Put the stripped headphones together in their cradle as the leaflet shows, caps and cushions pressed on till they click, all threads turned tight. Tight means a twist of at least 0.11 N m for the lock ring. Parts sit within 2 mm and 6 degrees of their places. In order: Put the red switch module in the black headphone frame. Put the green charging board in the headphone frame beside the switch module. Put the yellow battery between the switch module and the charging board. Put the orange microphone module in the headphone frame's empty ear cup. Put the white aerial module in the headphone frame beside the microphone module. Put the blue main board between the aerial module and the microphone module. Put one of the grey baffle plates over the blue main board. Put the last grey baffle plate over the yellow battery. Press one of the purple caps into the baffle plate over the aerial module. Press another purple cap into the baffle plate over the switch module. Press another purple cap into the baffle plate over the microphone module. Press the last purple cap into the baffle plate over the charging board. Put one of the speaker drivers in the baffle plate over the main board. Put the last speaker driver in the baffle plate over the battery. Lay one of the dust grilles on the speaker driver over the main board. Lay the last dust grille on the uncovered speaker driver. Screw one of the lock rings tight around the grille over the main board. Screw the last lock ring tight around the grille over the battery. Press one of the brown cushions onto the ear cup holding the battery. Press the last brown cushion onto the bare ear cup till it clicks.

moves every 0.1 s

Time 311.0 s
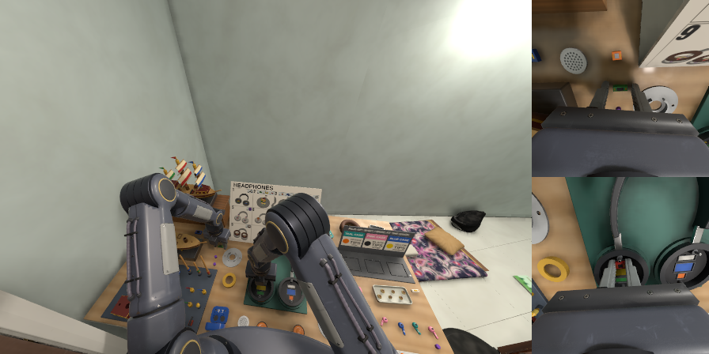C538 R494693324500600500599500488017e512562300 L443697365500600500597500476041e429571326

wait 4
L502498499
hold
hold
hold
R501499499
hold
hold
hold
R500500499500500500510 L501499499500500500480
R500500499500500500505
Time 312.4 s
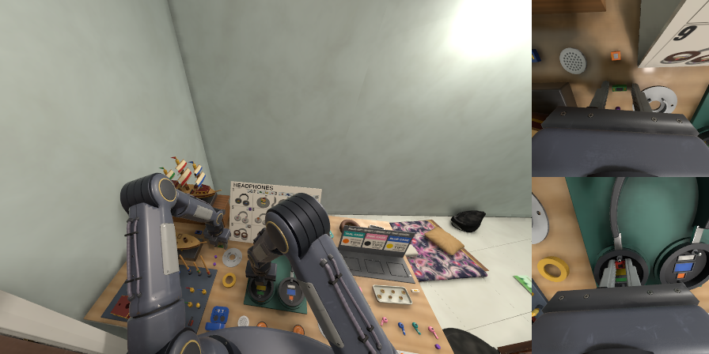C538 R494693324500600500599500488017e512562299 L443697365500600500597500476041e429571326

hold
hold
hold
hold
hold
hold
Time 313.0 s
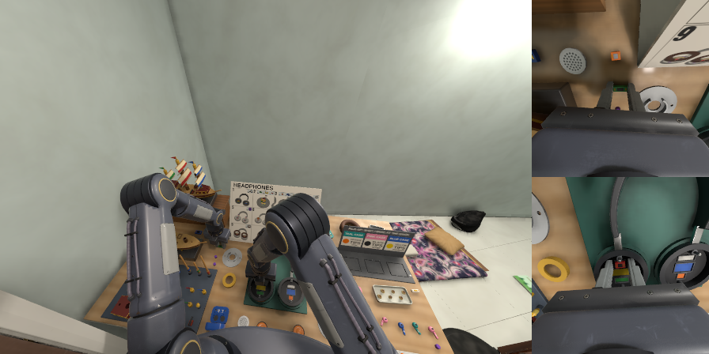C538 R494693324500600500599500488023e512562299 L443697365500600500597500476025e429571326

hold
hold
R501499499
R501490499 L501490499
R502477499 L501479498
R506461503500497501500 L506467493
